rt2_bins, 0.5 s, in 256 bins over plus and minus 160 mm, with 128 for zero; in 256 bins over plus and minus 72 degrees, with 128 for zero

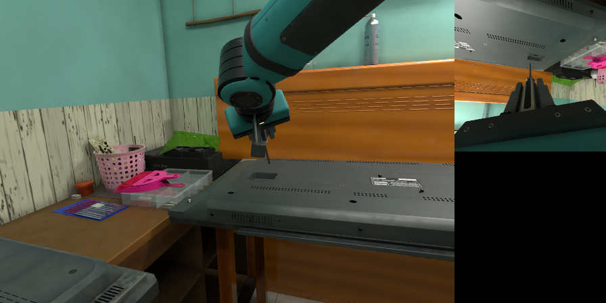R 766 -25 222, 68 -49 -54, 40 87 -28, 28. Camera 216 289 320, 90 -38 -20, -40 -92 -5

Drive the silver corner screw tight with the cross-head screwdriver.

0 149 149 153 114 172 170 255
